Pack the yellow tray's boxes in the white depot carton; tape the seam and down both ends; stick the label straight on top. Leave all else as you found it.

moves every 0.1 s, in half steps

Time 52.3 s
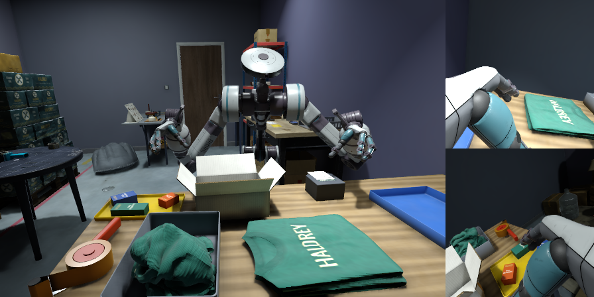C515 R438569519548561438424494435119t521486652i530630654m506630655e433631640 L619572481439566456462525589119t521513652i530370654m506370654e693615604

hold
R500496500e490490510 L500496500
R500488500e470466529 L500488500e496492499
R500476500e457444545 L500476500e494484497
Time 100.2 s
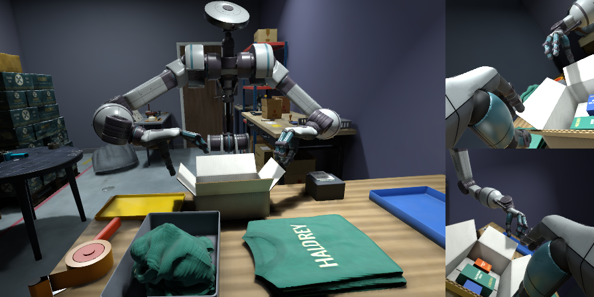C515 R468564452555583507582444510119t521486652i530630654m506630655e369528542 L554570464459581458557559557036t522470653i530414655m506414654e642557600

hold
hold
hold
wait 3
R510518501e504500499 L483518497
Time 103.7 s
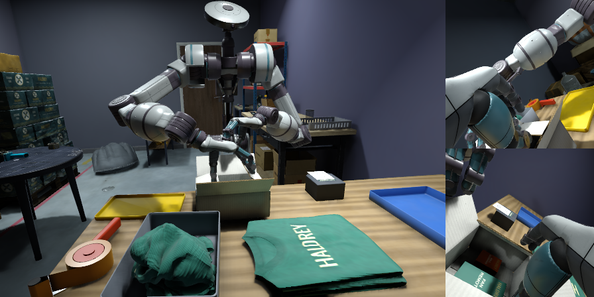C515 R507581457524597503596476512119t521487652i530630654m506630655e387527525 L505565503457579457556561556037t522471653i530414655m506414654e612582617

R518556502496500532500 L461542546e471518556
R511554500496500532500 L480554511e490506532
R507550499496500527500 L496554490500500500500e504500513
R501532499497502517500 L503532486
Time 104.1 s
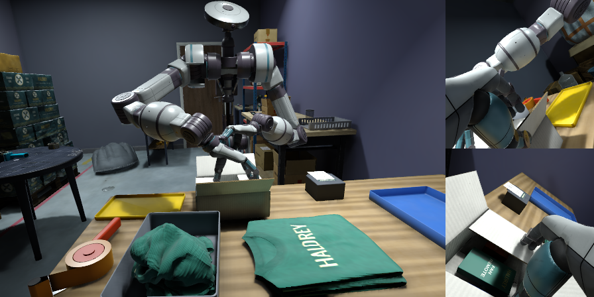C515 R508591457504600500599496512119t522489652i530630654m507631654e393524519 L501575505457579456556561556037t522471653i530414655m506414654e609584625

Rt500501500 L501514493
hold
Rt501500500
hold
Rm499498501
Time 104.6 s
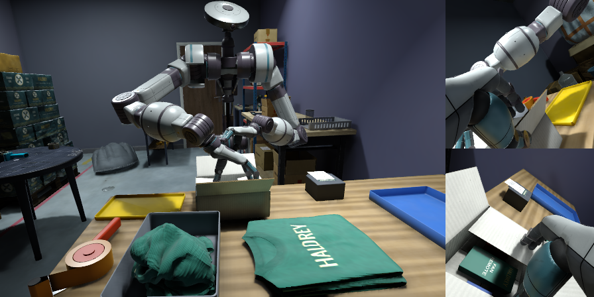C515 R508591457503600500599497512119t521489652i530630654m506631654e394524519 L501575505457579457556561556037t522471653i530414655m506414654e609584625

Rt501499499
hold
Rm499498500
Rt502502501
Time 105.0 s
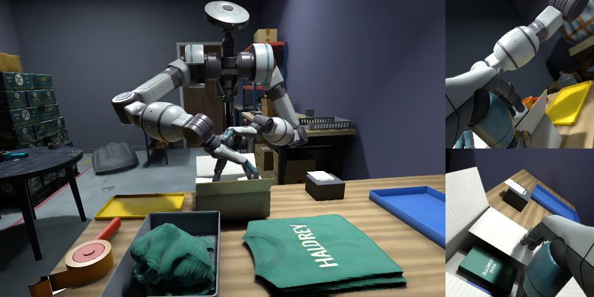C515 R508591457503600500599497512119t521487651i530630654m506631654e394524519 L501575505457579457556561556037t522471653i530414655m506414654e609584625

Rt502503501m499498500 L501500496
Rt502505501 L504498479
Rt502505501 L507496459t500498500i500502500m500501500
L509486443500498500500t500496500
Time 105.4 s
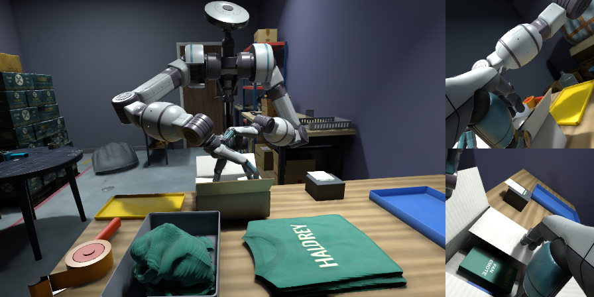C515 R508591457503600500599498512119t522490652i530630654m505631654e394524519 L502575500457579457556561556035t522470653i530415655m506414654e610584621

L510478439t499499500
Rt501502501 L512478438500494500500t499500500i500503500m500504500
Rt501501500m499498501 L512488438500490500500t499493499i500504499m500502500
L512502438500484500500t499483496i500509498m500504499
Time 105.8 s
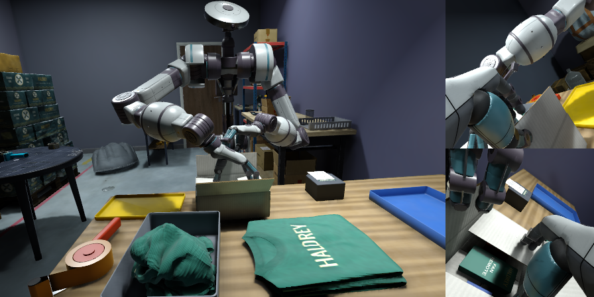C515 R508591457503600500599498512119t522491652i530630654m505630654e394524519 L504572488459579455553561559030t524468654i530419654m506417654e607584612

Rm500498501 L513514436500480500500t499481495i500510497m500503498
L512528444499476501500t499481494i500510497m500505498
L509542452497474500500t498489497
Rt500501500 L507552462499472499500t498493499i500503500m500503500
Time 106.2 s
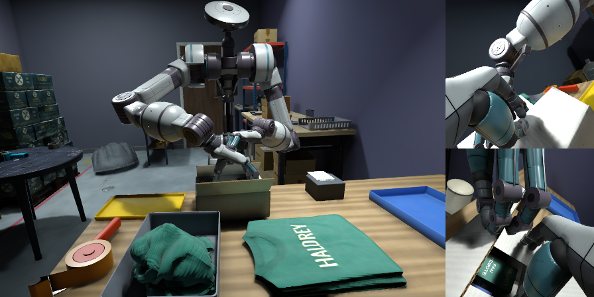C515 R508591457503600500599497512118t523491652i530630654m505630655e394524519 L507577478466579449543561566004t526450649i530429651m506422652e595589612

L504558470499470499500t498495499i500503500m500503500
L503560477499472499500t498495499i500504500m500504500e401526550
R499502499t499510503i500496501m500497500 L500556486499476499500t498495498i500506498m500504499e425518543
R499482493501500499500t499512502i500493501m500494500 L501536493500484497500t499494499i500508498m500504500e459508527
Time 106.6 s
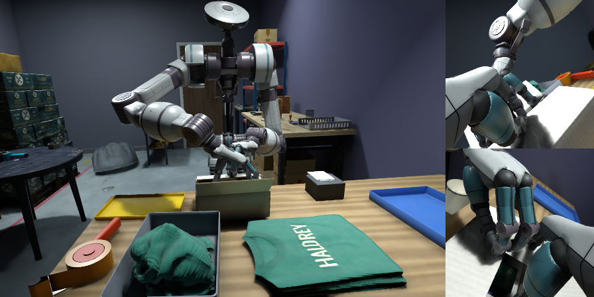C515 R508591457503600500599497512113t522494653i530627654m505630655e393524519 L508587474475579444531562572000t525445648i530430652m506426652e577594621

R497458486504500496500t499514501i500491501m500491500 L501518499t498496499i500507498m500503500e483504514
R493436459511500489500t499511500i500491500m500489500
R486436435520502480500t499508500i500490500m500490500 Lt496516505i500494502m500497502
R482440414527504473500t500503500i500490500m500490500 L501506499500500500500
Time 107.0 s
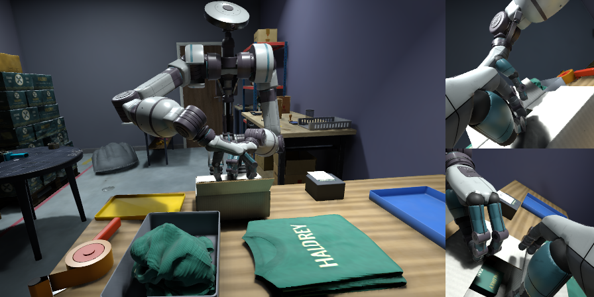C515 R507579449512599509599487510086t521508654i530614655m506617654e395522517 L508588474477579443530561573000t524447649i530427654m506427653e575595622

R478448407528506472500t500503500i500490500m500490500 Lt497517505i500495502
R479454405530506471500i500496500m500495500e564500468 Lt497515504
R479454405528506472500i500497500m500495500 Lt497514503
R479458408527506473500i500499500m500499500 Lt497514504i500501500
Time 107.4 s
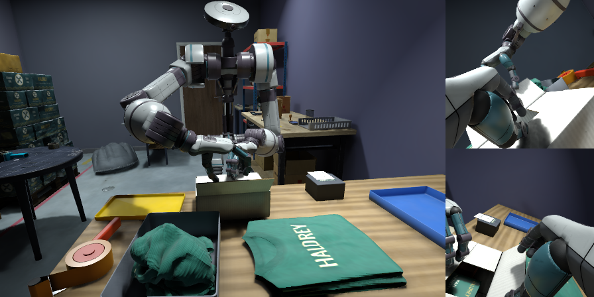C515 R503569431532591527594466502077t521510654i530607655m506608655e407522511 L508588474476579443530562573010t522455652i530424655m506425654e575595622

R484472418524506476500t500498500i500501500 Lt497514503
R489506441517504483500t499499500i500501500m500499500 Lt497514503
R493536470509502492500t499504500i500497500m500498500 Lt497515503
R493544510503502497500t500509500i500494500m500496500 Lt497515503
